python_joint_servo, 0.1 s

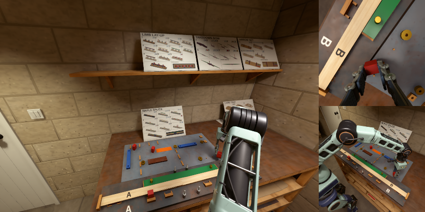R joints 47 48 3 71 -2 61 -3, 462 -435 94, 0 0 -100, 65 76 0, 29. Torso joints 418. Base. Camera 10 114 691, 90 -21 -39, -23 -97 0
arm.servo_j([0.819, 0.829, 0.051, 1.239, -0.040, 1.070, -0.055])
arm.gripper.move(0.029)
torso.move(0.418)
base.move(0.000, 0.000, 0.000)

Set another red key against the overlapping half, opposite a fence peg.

arm.servo_j([0.892, 0.703, 0.136, 1.465, -0.109, 0.984, -0.244])
arm.gripper.move(0.018)
